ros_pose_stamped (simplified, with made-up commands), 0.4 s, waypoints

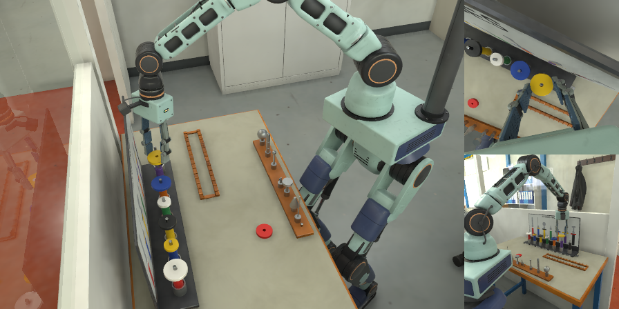R 596 -248 160, 12 4 -99, 34 -94 0, 52. Base. Camera 891 630 946, -39 -63 -67, -83 56 -4
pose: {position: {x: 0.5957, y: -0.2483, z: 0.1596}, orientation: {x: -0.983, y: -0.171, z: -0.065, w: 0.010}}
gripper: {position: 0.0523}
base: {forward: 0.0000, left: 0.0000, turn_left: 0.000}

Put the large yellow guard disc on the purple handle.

pose: {position: {x: 0.5966, y: -0.2518, z: 0.1506}, orientation: {x: -0.983, y: -0.168, z: -0.067, w: 0.007}}
gripper: {position: 0.0496}
base: {forward: -0.0001, left: -0.0001, turn_left: 0.000}
